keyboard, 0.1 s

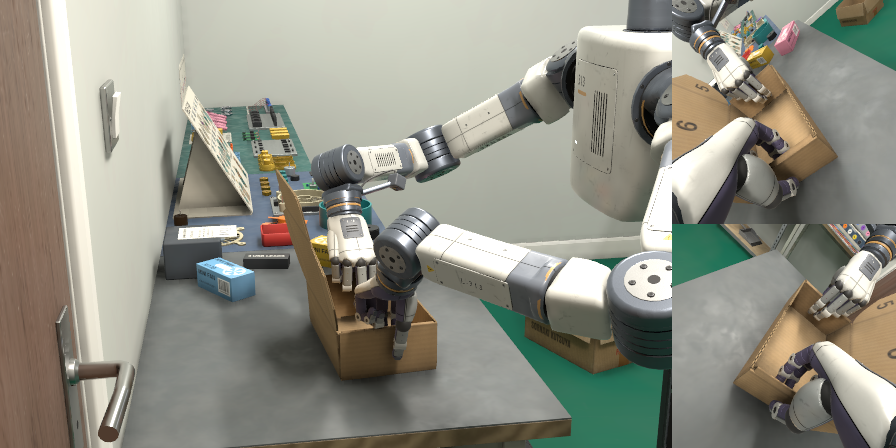R 30 541 1391, -2 100 9, 23 9 -97, 17, tips 15 30 124, 23 62 124, 6 62 124, -10 44 62, -22 40 54. L 74 536 1180, -3 100 3, 21 4 -98, 21, tips 15 -29 124, 23 -64 126, 6 -65 125, -10 -40 66, -21 -39 60. Base. Camera 582, -1 28 96, 100 2 0

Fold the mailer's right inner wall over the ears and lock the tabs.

R> x15 thumb 0 2 -1 ring 0 1 1
